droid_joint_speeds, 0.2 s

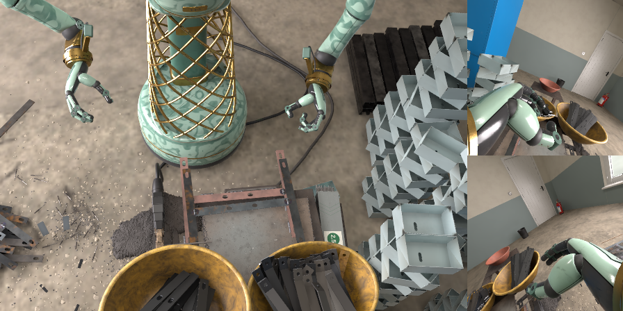R joints 113 74 -9 135 -60 74 40, 330 -247 320, 69 64 -34, 65 -75 -9, 46, tips 13 11 105, 18 69 106, 3 70 105. L joints 90 51 15 102 -71 66 60, 410 197 285, 41 -86 -32, -91 -41 -6, 17, tips 14 -18 90, 14 -59 92, 5 -36 63. Torso joints 434. Camera 957 -97 1184, -47 13 -87, 17 98 6

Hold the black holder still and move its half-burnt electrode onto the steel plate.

[0.21, -0.78, 1.13, 0.62, 2.36, 0.29, -0.64, 0.64, 0.005, 0.084, -0.014, 0.000, -0.059, -0.010, 0.000, -0.020, -0.005, 0.75, -0.42, 0.02, 0.10, 0.40, -0.85, -0.11, 0.90, -0.001, -0.016, -0.015, 0.004, 0.018, -0.019, 0.000, 0.000, -0.009, 0.000]
